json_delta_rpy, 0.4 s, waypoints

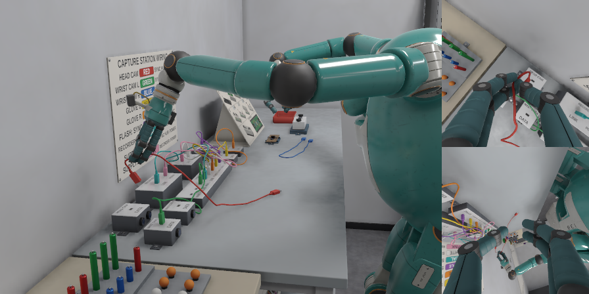R 415 -308 1005, -12 74 -67, -97 7 25, 23, tips 0 -21 145, 12 19 147, -12 19 147. L 663 384 999, 40 27 -87, 57 -82 1, 0, tips 0 4 146, 12 -5 148, -12 1 145. Base. Camera 201 1360 1275, 25 -94 -24, -97 -25 -3

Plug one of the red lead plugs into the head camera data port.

{"right": {"position": {"x": 0.0, "y": -0.1, "z": -0.1}, "thumb": {"thumb_x": 0.0, "thumb_y": 0.7, "thumb_z": -0.7}, "index": {"index_x": 0.0, "index_y": -0.1, "index_z": 0.0}, "middle": {"middle_x": 0.0, "middle_y": 0.3, "middle_z": 0.1}}, "left": {"position": {"x": -36.4, "y": -16.5, "z": 51.0}, "rotation": {"roll": -1.5, "pitch": 2.3, "yaw": 7.5}, "thumb": {"thumb_x": 0.0, "thumb_y": -13.9, "thumb_z": -7.1}, "index": {"index_x": 0.0, "index_y": 12.7, "index_z": -5.9}, "middle": {"middle_x": 0.0, "middle_y": 6.1, "middle_z": -3.7}}}
